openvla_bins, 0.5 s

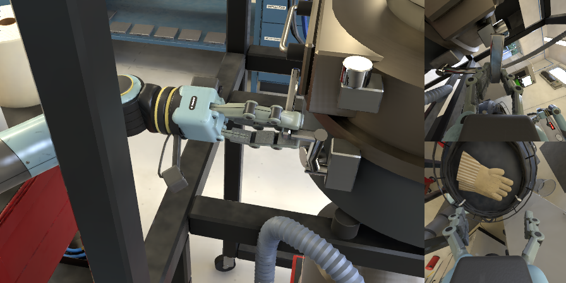R 90 456 21, 1 76 65, 52 55 -65, 104. L 99 -19 570, 95 13 -28, -22 -36 -91, 18. Camera 617, -1 -76 -65

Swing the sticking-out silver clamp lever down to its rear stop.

128 128 128 128 128 128 255 135 104 147 65 102 134 30
